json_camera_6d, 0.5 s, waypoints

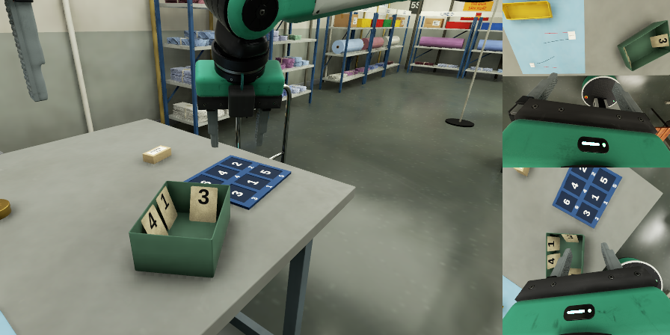R -22 -47 496, -6 65 76, 99 -4 12, 58. L -226 -53 230, -3 90 42, 75 -26 60, 110. Camera 348, 3 -90 -43
{"right": {"position": [-0.022, -0.047, 0.496], "rotation": [-0.106, -0.758, 0.644, 0.992, -0.040, 0.116], "gripper": 0.058}, "left": {"position": [-0.226, -0.053, 0.230], "rotation": [-0.657, -0.335, 0.675, 0.753, -0.262, 0.603], "gripper": 0.110}}

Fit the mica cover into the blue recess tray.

{"right": {"position": [-0.089, 0.028, 0.505], "rotation": [0.089, -0.849, 0.520, 0.996, 0.061, -0.070], "gripper": 0.058}, "left": {"position": [-0.226, -0.053, 0.230], "rotation": [-0.657, -0.336, 0.675, 0.753, -0.262, 0.604], "gripper": 0.110}}
